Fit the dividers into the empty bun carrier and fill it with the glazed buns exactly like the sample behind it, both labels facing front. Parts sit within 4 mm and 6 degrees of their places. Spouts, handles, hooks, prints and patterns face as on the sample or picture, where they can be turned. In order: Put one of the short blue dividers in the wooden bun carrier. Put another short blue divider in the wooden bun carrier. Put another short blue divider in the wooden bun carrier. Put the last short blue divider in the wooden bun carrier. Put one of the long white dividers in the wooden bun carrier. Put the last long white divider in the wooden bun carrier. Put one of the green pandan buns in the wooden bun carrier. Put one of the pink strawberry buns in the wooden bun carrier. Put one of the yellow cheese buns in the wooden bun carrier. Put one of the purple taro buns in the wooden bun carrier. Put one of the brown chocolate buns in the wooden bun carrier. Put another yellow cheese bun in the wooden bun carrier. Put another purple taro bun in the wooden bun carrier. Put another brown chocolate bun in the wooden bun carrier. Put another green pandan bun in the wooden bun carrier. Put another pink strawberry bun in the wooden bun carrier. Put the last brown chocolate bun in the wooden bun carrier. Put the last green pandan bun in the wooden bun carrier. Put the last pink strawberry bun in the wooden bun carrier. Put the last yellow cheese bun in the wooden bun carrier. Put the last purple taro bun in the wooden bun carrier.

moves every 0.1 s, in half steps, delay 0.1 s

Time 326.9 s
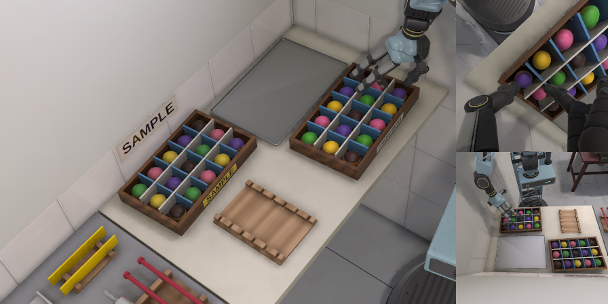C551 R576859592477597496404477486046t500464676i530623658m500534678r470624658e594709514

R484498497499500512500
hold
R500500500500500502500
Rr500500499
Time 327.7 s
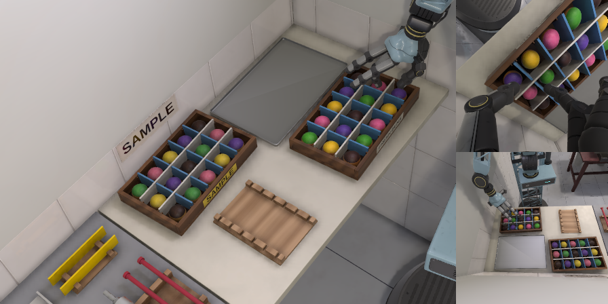C551 R573859591469595496406469486047t500464676i530624657m500534678r470625656e595709515

R490504508t500496500m500504500
R482508517t500493500m500508500
R482514518t500492500m500508500
R489516512e473512519
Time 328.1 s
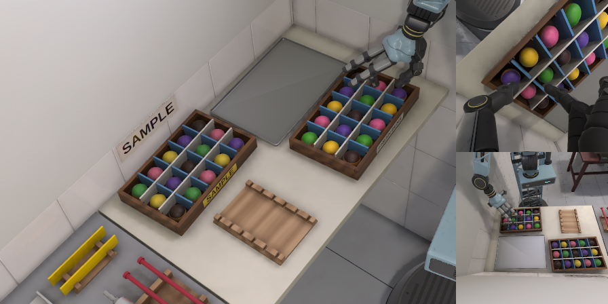C551 R571860593470595495406469486055t500460676i530624657m500538678r470625656e592710518

R496516507e480510514
R498514502
R501506496
R502502492
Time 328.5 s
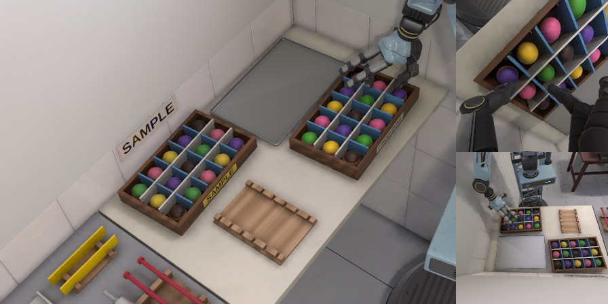C551 R570863595470595495406469486062t500457676i530624657m500542678r470625657e590712520

Rt500498500
R500502498
hold
Rt500498500
R500498500t500496500m500502500
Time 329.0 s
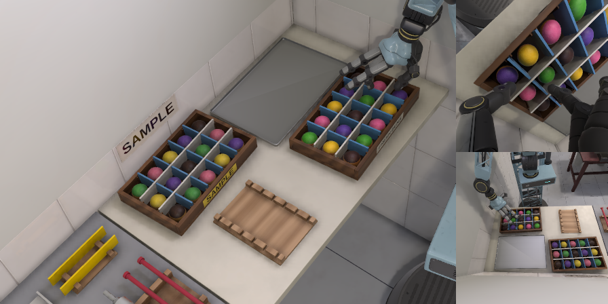C551 R570863594470595495406469486062t500456676i530624657m500542678r470625657e590711519

R500486500t500492500m500506500
R500468498t500490500m500509500
R505444495500500498500t500491500m500509500
R510426490501500496500t500495500
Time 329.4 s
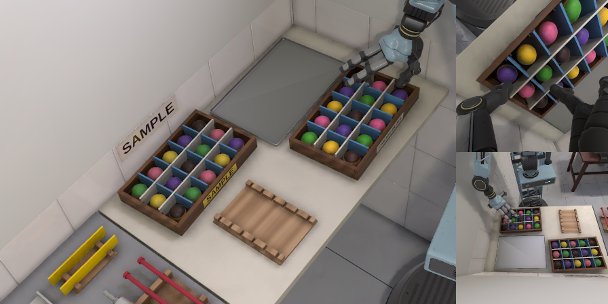C551 R570858593470595496406469486076t500449676i530624657m500548678r470625657e592710517

R526422477501500488500
R541426462502500482500
R549438455502500480500
R548448457502500482500
